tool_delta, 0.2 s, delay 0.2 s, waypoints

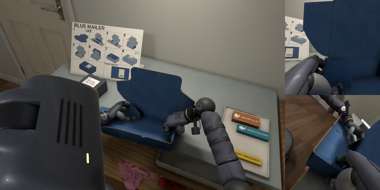R 149 773 552, 5 100 -1, -95 5 31, 7, tips 16 36 123, 23 57 124, 4 59 123, -13 59 120, -28 61 109. L -31 785 684, 84 54 8, -23 49 -84, 32, tips 25 -28 123, 20 -76 125, 4 -72 126, -13 -71 122, -27 -73 109. Base. Camera 1601, 1 69 72, 100 -1 0

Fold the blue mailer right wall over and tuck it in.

R500501501499501500502t499500499i500502500m500501500r500503500l500503500 L494509511498499501508t490510501i501502500r500503500l499500500 B500500500
